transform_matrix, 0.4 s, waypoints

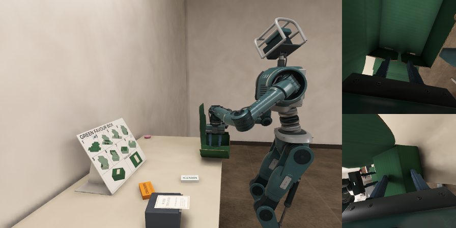R 402 -121 871, 38 71 -59, -1 -64 -77, 63. L 404 123 869, 3 0 -100, -100 4 -3, 45. Base. Camera 346 1390 1266, 25 -96 -16, -97 -25 -4
right matrix: 0.926 -0.005 0.378 0.402 -0.293 -0.639 0.711 -0.121 0.238 -0.769 -0.594 0.871; gripper: 0.063
left matrix: -0.039 -0.999 0.025 0.404 -0.999 0.039 0.003 0.123 -0.004 -0.025 -1.000 0.869; gripper: 0.045
base: 0.000 0.000 0.000

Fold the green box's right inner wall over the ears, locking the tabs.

right matrix: 0.930 -0.007 0.368 0.404 -0.241 -0.767 0.594 -0.113 0.279 -0.641 -0.715 0.870
left matrix: -0.041 -0.999 0.007 0.404 -0.999 0.041 0.004 0.125 -0.004 -0.007 -1.000 0.856; gripper: 0.048
